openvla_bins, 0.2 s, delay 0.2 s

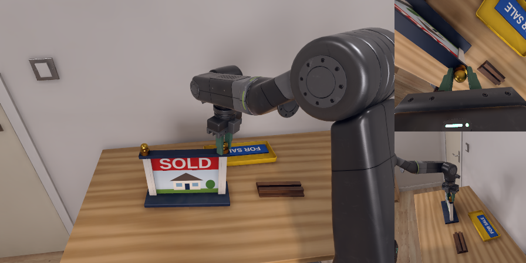R 86 52 773, 4 84 54, 70 -41 59, 29. Camera 682, -3 -84 -54

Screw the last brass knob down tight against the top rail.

128 129 128 125 57 83 95
